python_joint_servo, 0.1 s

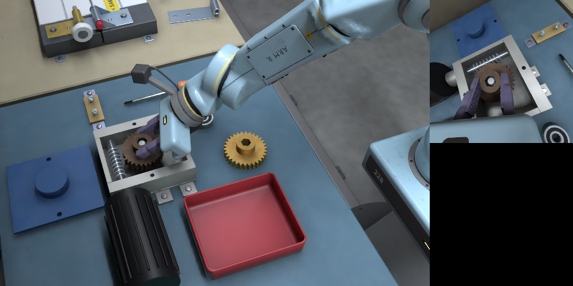R joints -10 34 -37 117 129 30 44, 627 -175 64, 74 -20 -64, -26 -96 0, 34. Torso joints 439. Camera 695 354 698, -22 -58 -78, -94 35 0
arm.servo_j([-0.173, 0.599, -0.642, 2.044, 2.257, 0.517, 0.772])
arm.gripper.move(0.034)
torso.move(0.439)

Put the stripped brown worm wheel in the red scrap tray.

arm.servo_j([-0.163, 0.549, -0.630, 2.045, 2.226, 0.491, 0.801])
arm.gripper.move(0.021)
